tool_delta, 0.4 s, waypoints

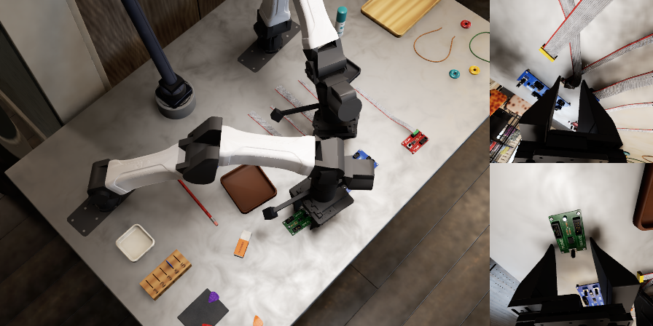R 101 1234 473, 1 100 0, -58 1 81, 56. L 152 1227 659, 23 92 -31, 22 26 94, 33. Camera 1246, -3 90 44, 100 3 0

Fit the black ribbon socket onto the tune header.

R500500500500500500501 L501501501499500500493
